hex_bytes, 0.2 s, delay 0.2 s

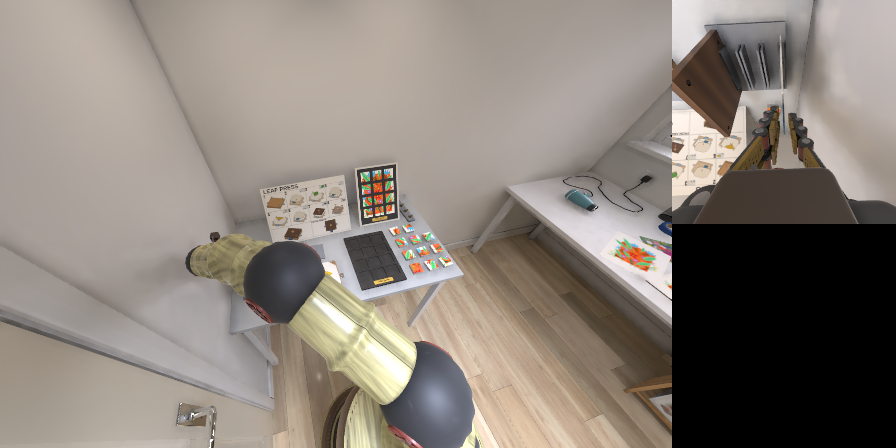R -402 742 492, -16 82 54, -96 -1 -28, 14. Base. Camera 927, 0 73 68, 100 -1 0

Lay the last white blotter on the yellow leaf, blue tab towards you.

800800800800800800FFF800800800
